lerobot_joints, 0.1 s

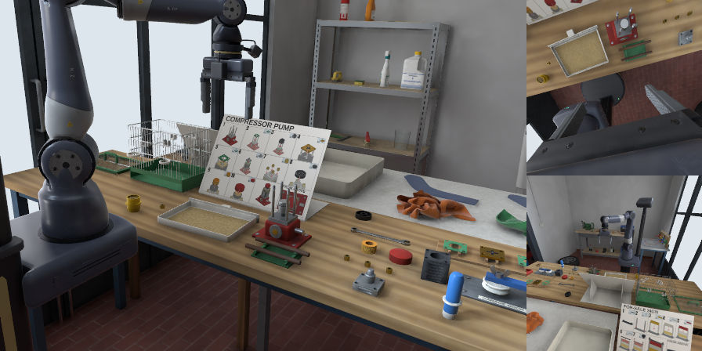R joints 45 7 84 0 89 -45, 311 -248 1189, 0 0 -100, 0 -100 0, 110. Torso joints 531. Base. Camera -544 -828 1362, 83 46 -30, 50 -87 4
{"j1.pos": 44.9, "j2.pos": 7.5, "j3.pos": 83.9, "j4.pos": 0.0, "j5.pos": 88.6, "j6.pos": -44.9, "grip.pos": 100, "t1.pos": 530.6, "forward.pos": 0.0, "left.pos": 0.0, "turn_left.pos": 0.0}

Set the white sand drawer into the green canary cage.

{"j1.pos": 44.9, "j2.pos": 7.5, "j3.pos": 83.9, "j4.pos": 0.0, "j5.pos": 88.6, "j6.pos": -44.9, "grip.pos": 100, "t1.pos": 530.6, "forward.pos": 24.3, "left.pos": 20.4, "turn_left.pos": -1.1}
